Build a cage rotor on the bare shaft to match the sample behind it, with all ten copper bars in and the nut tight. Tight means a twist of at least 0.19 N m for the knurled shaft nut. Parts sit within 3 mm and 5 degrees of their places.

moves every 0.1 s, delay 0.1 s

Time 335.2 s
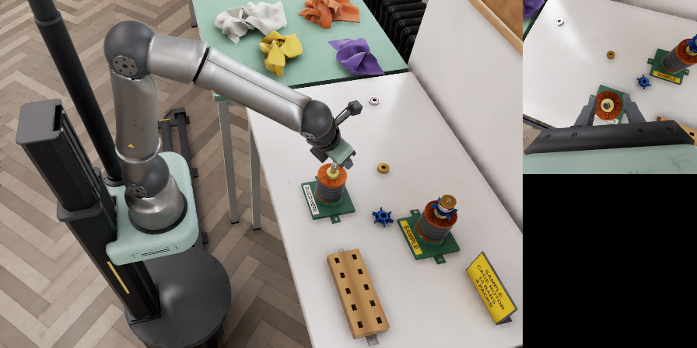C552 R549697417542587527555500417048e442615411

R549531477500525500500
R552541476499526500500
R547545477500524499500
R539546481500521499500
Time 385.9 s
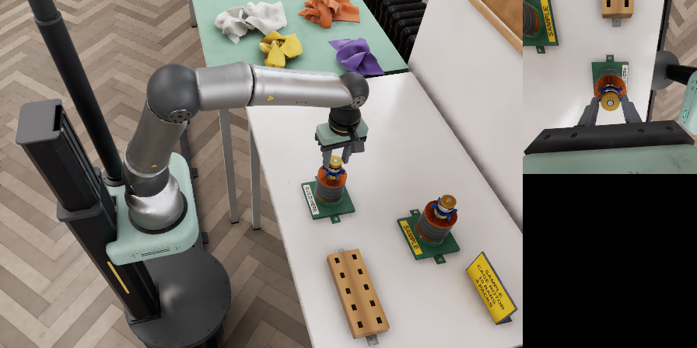C552 R543705419500600500412500453040e460624390

R500500500500464500500
R500500500500477500500
R500500500500489500500
R500500500500497500500
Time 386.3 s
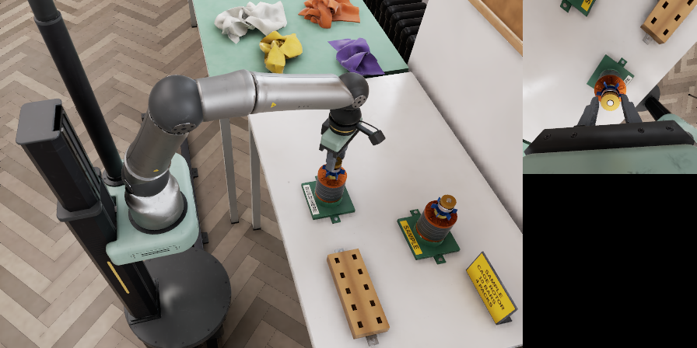C552 R543705419500600500442500419040e461625387

hold
R500500500500500500460
hold
hold
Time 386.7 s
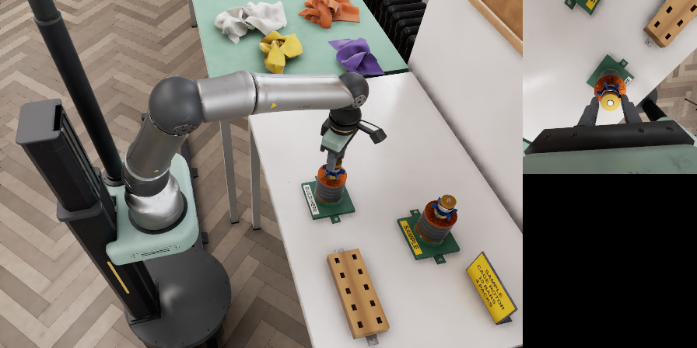C552 R543705419500600500444500417035e461625386

hold
R500500501500502500500
R500500501500509500500
R500500501500518500500e499499503
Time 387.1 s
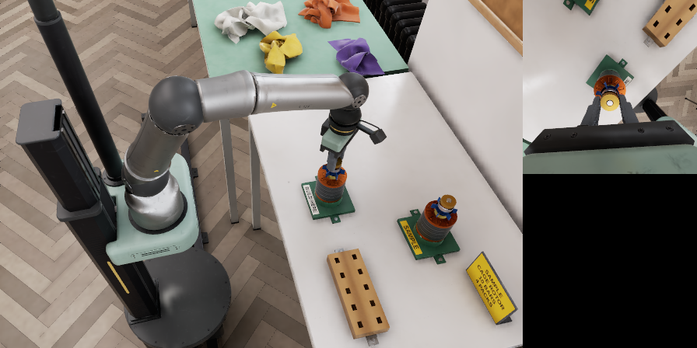C552 R543705419500600500442500419033e461625387

R500501501500533500500
R500501500501547500500
R500501500500553500500
R500501500500554500500
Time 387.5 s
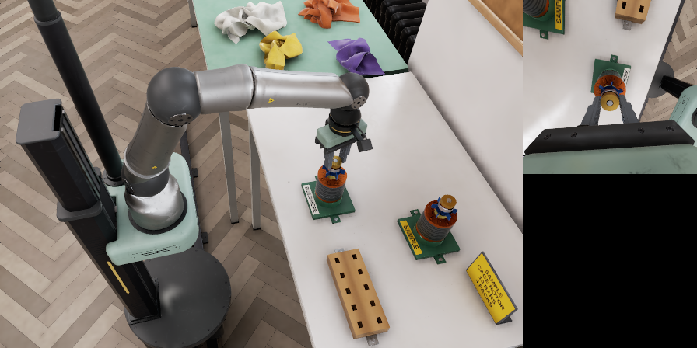C552 R543705419500600500404500472033e459623393

R500501500500553500500
R500501500500553500500
R500501500500554500500
R500501500500554500500e499498507
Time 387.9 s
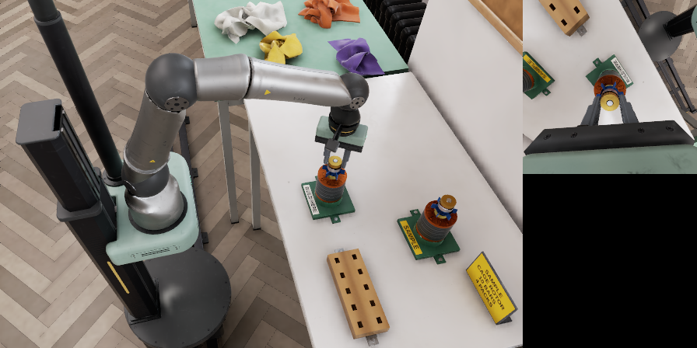C552 R543705419500600500409500542033e458621397

R500500500500553500500
R500500500500553500500
R500500500500554500500
R500500500500554500500
